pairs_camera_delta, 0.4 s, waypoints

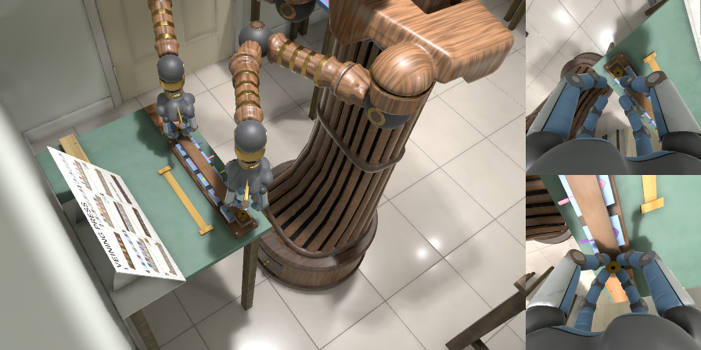R -289 -158 1652, -5 56 83, -88 -41 22, 23, tips 0 -22 178, 22 0 178, 0 20 178, -21 -1 179. L -44 65 1390, -5 56 83, -75 52 -40, 40, tips 0 30 179, 29 0 179, 0 -29 179, -29 0 179. Camera 1383, 6 -56 -83

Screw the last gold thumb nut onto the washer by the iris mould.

R: position x=+0 y=-1 z=-1 rotation rx=-2.1 ry=+22.0 rz=+32.3 grip=-14 thumb thumb_x=+0 thumb_y=+5 thumb_z=-3 index index_x=-8 index_y=+2 index_z=-4 middle middle_x=+0 middle_y=-9 middle_z=-4 ring ring_x=+8 ring_y=+0 ring_z=-4 | L: position x=-16 y=+32 z=+61 rotation rx=-0.1 ry=-0.5 rz=+0.3 grip=+1 thumb thumb_x=+0 thumb_y=+0 thumb_z=+0 index index_x=+0 index_y=+0 index_z=+0 middle middle_x=+0 middle_y=+0 middle_z=+0 ring ring_x=+0 ring_y=+0 ring_z=+0
